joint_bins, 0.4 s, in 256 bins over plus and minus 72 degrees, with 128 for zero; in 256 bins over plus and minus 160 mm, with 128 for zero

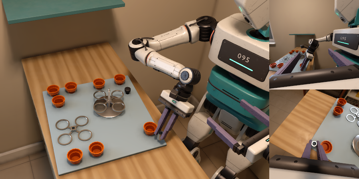R joints 74 31 -78 121 -129 97 82, 471 -88 58, 47 1 -88, 1 -100 0, 21. L joints 39 35 -11 98 -50 90 -44, 402 105 283, -25 -97 -7, -96 24 14, 128. Torso joints 309. Camera 1064 321 901, -54 -52 -66, -72 69 5

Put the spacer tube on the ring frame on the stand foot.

134 150 142 134 144 129 115 0 128 128 128 128 128 128 128 255 128
